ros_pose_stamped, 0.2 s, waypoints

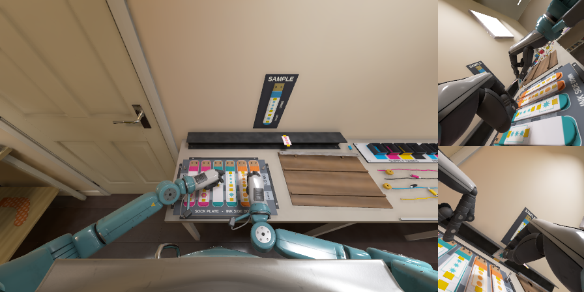R 396 -122 96, 76 0 -64, 64 -12 76, 0, tips 15 42 124, 17 53 126, 7 44 67. L 392 -10 65, 29 -51 -81, -40 70 -59, 0, tips 21 -44 80, 17 -47 124, 6 -43 75. Base. Head 0 50. Camera 111 0 628, 64 0 -77, 0 -100 0
right_pose: {position: {x: 0.3965, y: -0.1221, z: 0.0964}, orientation: {x: 0.680, y: 0.600, z: 0.315, w: 0.280}}
right_gripper: {position: 0.0000}
right_thumb: {thumb_x: 0.0152, thumb_y: 0.0419, thumb_z: 0.1243}
right_index: {index_x: 0.0167, index_y: 0.0533, index_z: 0.1260}
right_middle: {middle_x: 0.0066, middle_y: 0.0437, middle_z: 0.0667}
left_pose: {position: {x: 0.3916, y: -0.0096, z: 0.0653}, orientation: {x: -0.246, y: 0.918, z: -0.300, w: 0.080}}
left_gripper: {position: 0.0000}
left_thumb: {thumb_x: 0.0215, thumb_y: -0.0444, thumb_z: 0.0801}
left_index: {index_x: 0.0173, index_y: -0.0470, index_z: 0.1243}
left_middle: {middle_x: 0.0059, middle_y: -0.0434, middle_z: 0.0747}
base: {forward: 0.0000, left: 0.0000, turn_left: 0.000}
head: {pan: 0.001, tilt: 0.872}

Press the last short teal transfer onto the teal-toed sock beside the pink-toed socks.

right_pose: {position: {x: 0.3811, y: -0.0943, z: 0.0943}, orientation: {x: 0.678, y: 0.602, z: 0.316, w: 0.278}}
right_thumb: {thumb_x: 0.0154, thumb_y: 0.0469, thumb_z: 0.1230}
right_index: {index_x: 0.0176, index_y: 0.0476, index_z: 0.1240}
right_middle: {middle_x: 0.0066, middle_y: 0.0437, middle_z: 0.0671}
left_pose: {position: {x: 0.3910, y: -0.0101, z: 0.0650}, orientation: {x: -0.246, y: 0.918, z: -0.300, w: 0.081}}
left_thumb: {thumb_x: 0.0214, thumb_y: -0.0445, thumb_z: 0.0802}
left_index: {index_x: 0.0170, index_y: -0.0466, index_z: 0.1241}
left_middle: {middle_x: 0.0059, middle_y: -0.0435, middle_z: 0.0747}
base: {forward: 0.0000, left: 0.0003, turn_left: 0.000}
head: {pan: -0.015, tilt: 0.856}
